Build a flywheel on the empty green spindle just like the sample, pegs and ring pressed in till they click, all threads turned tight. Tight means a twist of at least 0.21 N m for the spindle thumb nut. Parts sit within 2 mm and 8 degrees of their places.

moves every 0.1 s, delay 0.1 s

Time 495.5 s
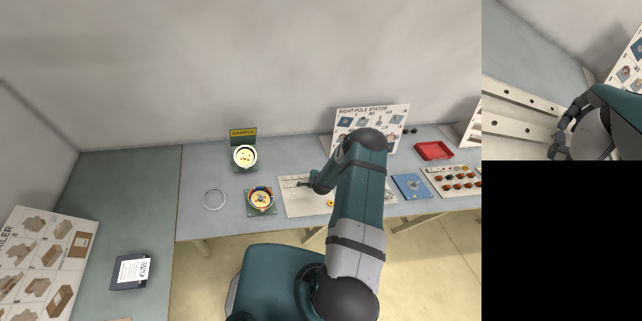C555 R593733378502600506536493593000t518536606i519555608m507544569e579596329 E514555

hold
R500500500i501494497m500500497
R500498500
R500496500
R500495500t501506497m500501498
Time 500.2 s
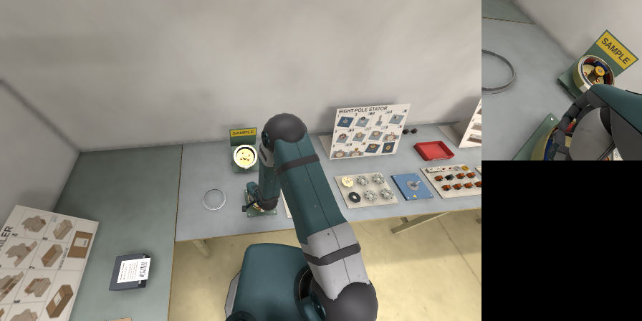C555 R512722352493600501478498597000t518536606i519554607m507543570e525583327 E514555

hold
R501500499
R501499499
hold
hold
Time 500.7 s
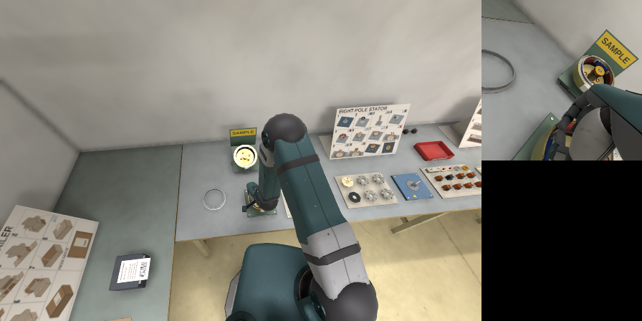C555 R512722352493600501478498597000t518536606i519554608m507543570e525582327 E514555

hold
R500500499
R500501499
hold
R500501500
R500501500
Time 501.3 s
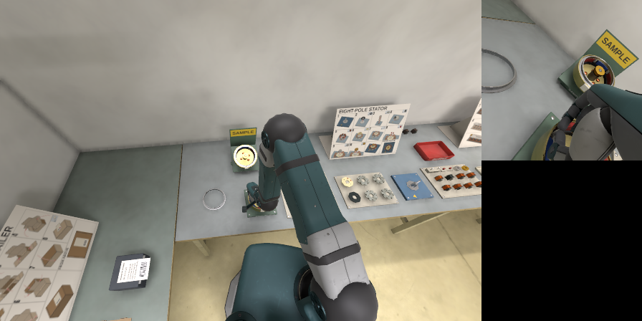C555 R512723352493600501478498597000t518536606i519554608m507543570e525583327 E514555

hold
hold
R500501500t500503499i500497499
R500502500t501506498i501495498m500500498
R500502500m500500497
R500503500i501494497
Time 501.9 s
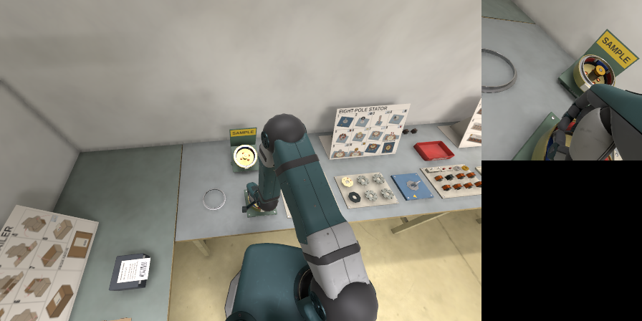C555 R512723352493600501478498597000t518536606i519554608m507544569e525583327 E514555

R500503500m500500497
R500503500m500500497
hold
Rm500501498
hold
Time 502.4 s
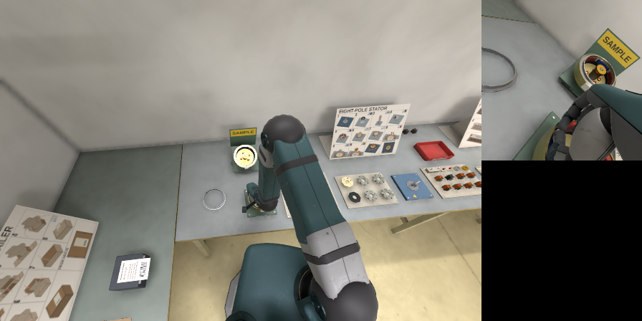C555 R512724352493600501478498597000t518536606i519554608m507544564e524584327 E514555

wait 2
R500500500t500504499i501496498m500500499
Rt500501499i500498499
R500500500t500499500i500501500m500500501
Rt500496501i499503500m500500501
Rt500495501i499505500
Rt500497500
